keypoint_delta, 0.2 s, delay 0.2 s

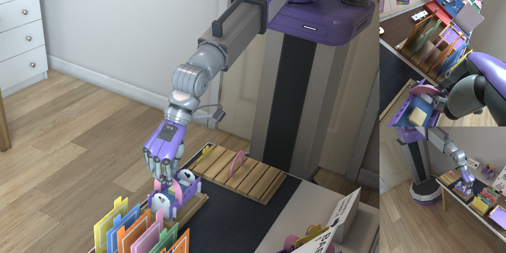R -14 668 812, 1 100 2, -50 2 -87, 0, tips 15 38 122, 23 54 121, 6 54 123, -8 30 75, -18 31 67. Camera 1494, 3 54 84, 100 -5 0

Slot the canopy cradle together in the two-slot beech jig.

R501502500502500504497500496t500499500i500501500m500501500r500500499l501500500
